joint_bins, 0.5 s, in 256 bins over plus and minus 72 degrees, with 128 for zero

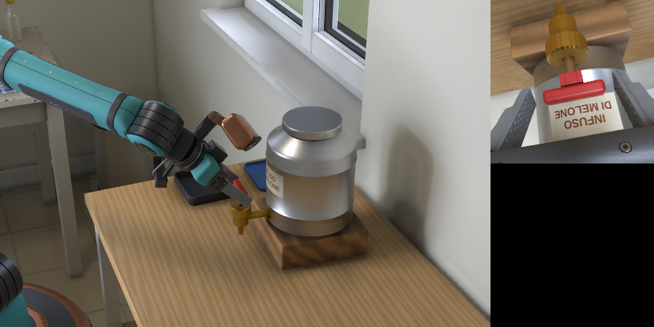R joints 21 -9 111 39 49 -61, 677 -127 1002, 66 25 -71, -35 94 0, 80. Camera 767 -1520 1843, -5 87 -49, 100 5 -1

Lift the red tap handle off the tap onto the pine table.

128 128 128 128 128 128 94
